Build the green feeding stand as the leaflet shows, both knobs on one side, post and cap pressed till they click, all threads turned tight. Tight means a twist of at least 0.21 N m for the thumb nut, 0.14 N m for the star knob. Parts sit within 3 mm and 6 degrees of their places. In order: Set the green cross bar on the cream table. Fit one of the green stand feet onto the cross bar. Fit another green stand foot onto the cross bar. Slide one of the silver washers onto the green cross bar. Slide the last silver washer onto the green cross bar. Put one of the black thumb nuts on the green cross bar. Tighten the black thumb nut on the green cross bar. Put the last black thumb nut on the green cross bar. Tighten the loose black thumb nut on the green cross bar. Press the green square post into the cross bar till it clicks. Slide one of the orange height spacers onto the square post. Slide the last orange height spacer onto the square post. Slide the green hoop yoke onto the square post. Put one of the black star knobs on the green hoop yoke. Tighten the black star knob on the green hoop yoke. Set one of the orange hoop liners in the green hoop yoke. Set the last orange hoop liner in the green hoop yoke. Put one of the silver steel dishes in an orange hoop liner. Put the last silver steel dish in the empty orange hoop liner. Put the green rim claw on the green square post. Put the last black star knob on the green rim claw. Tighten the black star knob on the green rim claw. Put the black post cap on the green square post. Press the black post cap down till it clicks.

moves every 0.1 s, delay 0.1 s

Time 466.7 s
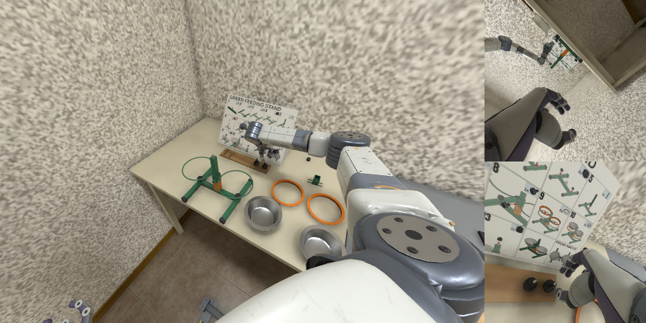C543 R526640406500600500579500561030t515524624i524570626m507569625r490540566l479539560e568573339 L389631257438485577422502437038t515480624i523427626m506427625r490460566l478460559e367569172 E469544

hold
hold
hold
R500511500
R500521501
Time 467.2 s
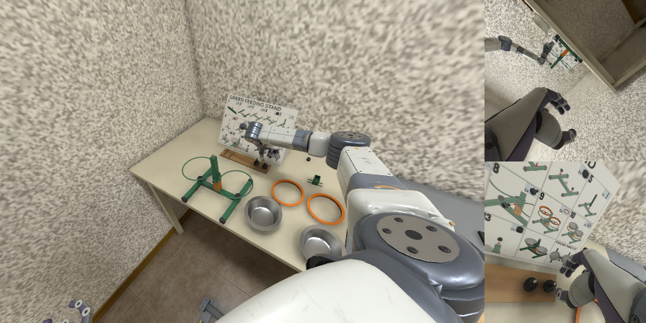C543 R526642407500600500579500561030t515524624i524570626m507569625r490540566l479539560e568574339 L389631257438485577422502437038t515480624i523427626m506427625r490460566l478460559e367569172 E469544

R500523501500500499500
R500520501
R499517501
R500514500
R500508500
